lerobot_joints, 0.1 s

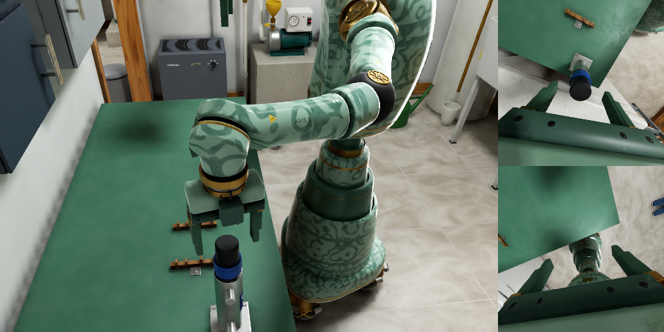R joints 126 16 -100 96 -93 105 -136, 411 -23 379, 0 0 -100, 0 -100 0, 110. L joints 52 84 -33 54 121 -122 -59, 332 728 246, 0 0 -100, -93 -37 0, 83. Torso joints 374. Base. Camera 269 1161 732, 5 -79 -61, -100 -7 0
{"right_j1.pos": 126.4, "right_j2.pos": 15.7, "right_j3.pos": -99.7, "right_j4.pos": 95.8, "right_j5.pos": -93.3, "right_j6.pos": 104.9, "right_j7.pos": -136.4, "right_grip.pos": 100, "left_j1.pos": 51.9, "left_j2.pos": 83.7, "left_j3.pos": -33.0, "left_j4.pos": 54.2, "left_j5.pos": 120.7, "left_j6.pos": -122.2, "left_j7.pos": -59.0, "left_grip.pos": 76, "t1.pos": 374.5, "forward.pos": 0.0, "left.pos": 0.0, "turn_left.pos": 0.0}

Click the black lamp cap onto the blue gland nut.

{"right_j1.pos": 126.5, "right_j2.pos": 15.8, "right_j3.pos": -99.7, "right_j4.pos": 95.9, "right_j5.pos": -93.3, "right_j6.pos": 104.9, "right_j7.pos": -136.4, "right_grip.pos": 100, "left_j1.pos": 53.0, "left_j2.pos": 88.3, "left_j3.pos": -32.8, "left_j4.pos": 62.5, "left_j5.pos": 128.4, "left_j6.pos": -128.9, "left_j7.pos": -49.6, "left_grip.pos": 100, "t1.pos": 374.5, "forward.pos": 0.0, "left.pos": -0.2, "turn_left.pos": 0.0}
